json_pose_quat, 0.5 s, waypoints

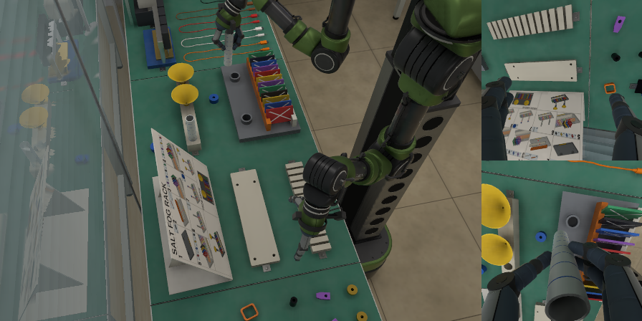R 378 -421 221, 2 -1 -100, -98 -21 -2, 19, tips 0 -19 144, 12 17 146, -12 18 146. L 366 338 263, 11 -26 -96, 24 94 -23, 126, tips 0 75 145, 12 -74 147, -12 -74 147. Base. Camera 622 785 1299, -13 -55 -83, -97 24 0
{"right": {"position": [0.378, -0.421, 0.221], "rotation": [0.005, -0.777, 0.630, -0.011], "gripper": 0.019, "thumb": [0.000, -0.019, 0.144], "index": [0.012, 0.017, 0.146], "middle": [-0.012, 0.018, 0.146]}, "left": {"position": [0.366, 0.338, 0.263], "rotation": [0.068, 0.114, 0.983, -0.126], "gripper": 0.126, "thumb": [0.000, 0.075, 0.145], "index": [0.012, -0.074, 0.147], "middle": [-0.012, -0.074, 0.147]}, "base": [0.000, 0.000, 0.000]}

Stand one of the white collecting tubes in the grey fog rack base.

{"right": {"position": [0.353, -0.443, 0.144], "rotation": [-0.002, -0.769, 0.640, -0.001], "gripper": 0.005, "thumb": [0.000, 0.008, 0.130], "index": [0.012, -0.006, 0.136], "middle": [-0.012, -0.008, 0.135]}, "left": {"rotation": [0.071, 0.112, 0.983, -0.126]}, "base": [-0.001, 0.000, 0.000]}
